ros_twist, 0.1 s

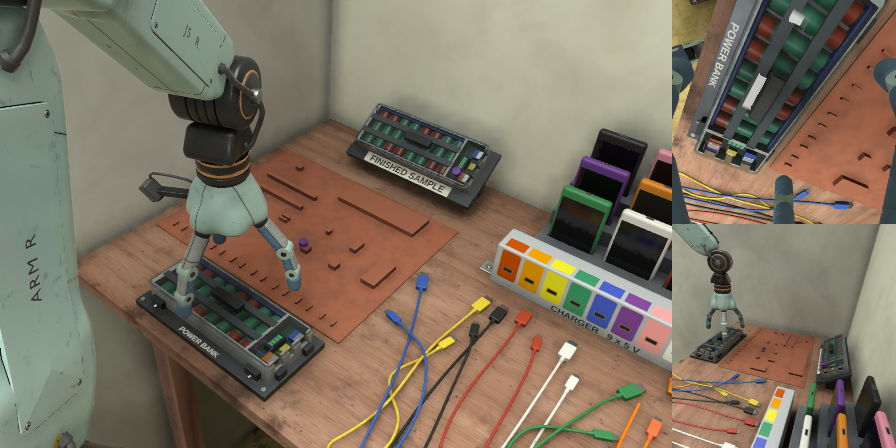R 326 -125 76, 0 0 -100, 69 -72 0, 140, tips 0 -78 147, 68 39 147, -67 39 147. Camera -254 -161 608, 78 -12 -62, -13 -99 4

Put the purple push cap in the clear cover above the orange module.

twist: {linear: {x: 0.105, y: -0.088, z: -0.022}, angular: {x: 0.00, y: 0.00, z: 0.46}}
gripper: {position: 0.119}
thumb: {thumb_x: 0.000, thumb_y: 0.000, thumb_z: 0.000}
index: {index_x: -0.022, index_y: -0.010, index_z: 0.001}
middle: {middle_x: 0.029, middle_y: -0.017, middle_z: 0.001}
